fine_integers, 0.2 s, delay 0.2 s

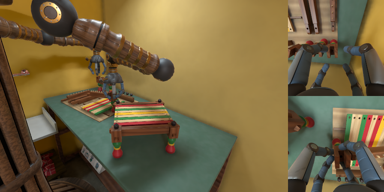R 530 -182 133, 0 -1 -100, 87 50 -1, 35, tips 0 -21 171, 33 -8 176, -5 34 176, -17 -3 171. L 905 209 198, 0 0 -100, -44 90 0, 76, tips 0 48 179, 48 0 179, 0 -48 179, -48 0 179. Base. Camera -311 -667 517, 89 27 -37, 31 -95 3
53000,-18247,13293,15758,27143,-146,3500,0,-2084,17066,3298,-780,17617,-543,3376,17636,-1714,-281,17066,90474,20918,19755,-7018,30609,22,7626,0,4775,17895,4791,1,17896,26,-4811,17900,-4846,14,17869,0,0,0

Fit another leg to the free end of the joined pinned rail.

52991,-18240,13389,15769,27161,-31,1987,100,-2036,17057,-408,1313,15214,951,-424,15135,-1214,419,16766,90278,20915,17862,-6886,30649,36,7620,0,4764,17896,4783,-10,17902,37,-4817,17907,-4855,24,17863,4,-4,-1
